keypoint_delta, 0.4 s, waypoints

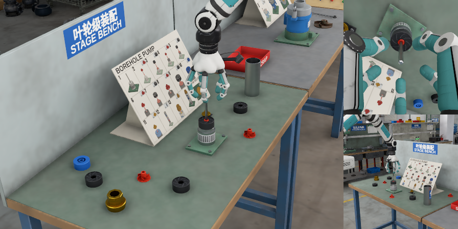R 85 755 1477, -1 100 1, -80 -1 -60, 64, tips 0 -40 146, 38 -13 147, 24 32 147, -24 33 147, -39 -13 146. Base. Camera 951, -2 49 87, 100 5 0

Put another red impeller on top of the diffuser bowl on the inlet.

R576505523492500504512500494t500501500i500500500m500500500r500500500l500500500
